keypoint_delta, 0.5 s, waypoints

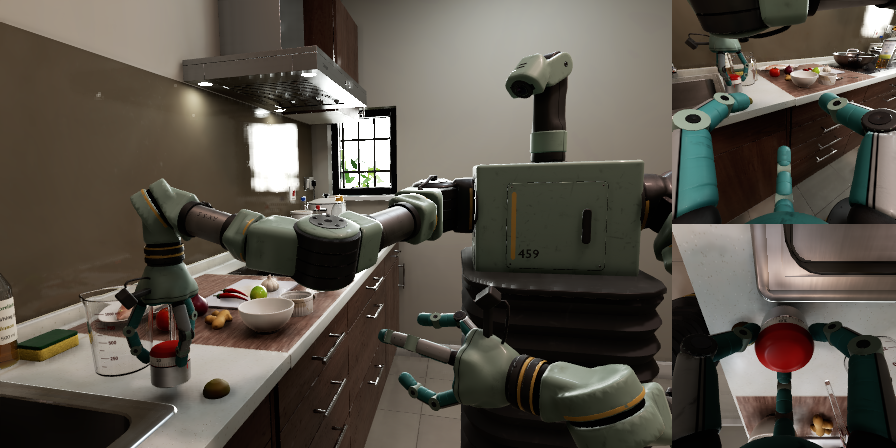R -278 281 676, 0 100 0, -70 0 71, 55, tips 0 -36 146, 31 19 146, -29 17 146. L 94 236 569, -70 1 71, 62 -50 61, 82, tips 0 50 147, 42 -25 147, -42 -24 147. Camera 1216, 0 11 99, 100 2 0

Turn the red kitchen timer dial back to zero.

R509451536538470462563506437t500524491i469482485m529483485 L485489515496503497502498503t500500500i500501500m500500500
